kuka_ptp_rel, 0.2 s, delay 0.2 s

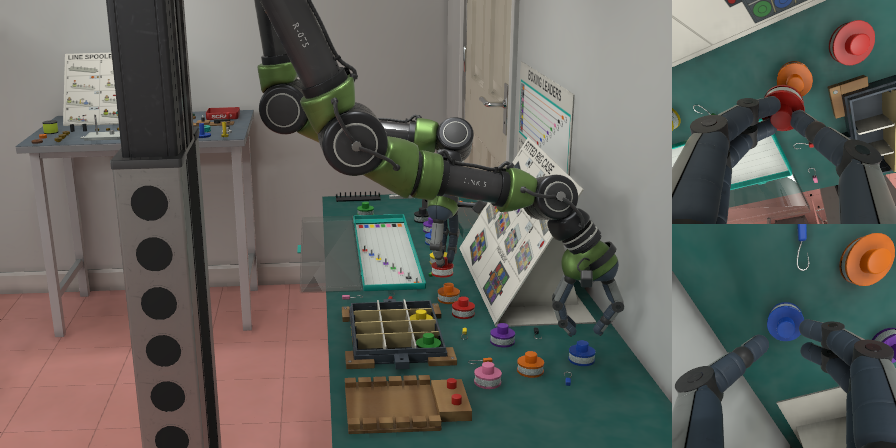R joints -5 17 60 -19 -40 -150, 616 -202 68, 0 0 -100, -97 26 0, 28, tips 0 -23 145, 12 22 147, -12 22 146. L joints -10 -1 86 38 -96 75, 414 96 87, 0 1 -100, -43 -90 -1, 9, tips 0 14 145, 12 -12 147, -12 -13 147. Torso joints 814. Base. Camera 173 -1568 721, 2 95 -32, 100 -3 -3

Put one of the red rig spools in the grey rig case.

R: PTP_REL {A1 0.00, A2 -0.08, A3 0.14, A4 0.01, A5 -0.04, A6 -0.02}
R: GRIP(28.0)
L: PTP_REL {A1 -5.79, A2 0.12, A3 -0.64, A4 -0.02, A5 0.78, A6 -0.25}
L: GRIP(0.0)
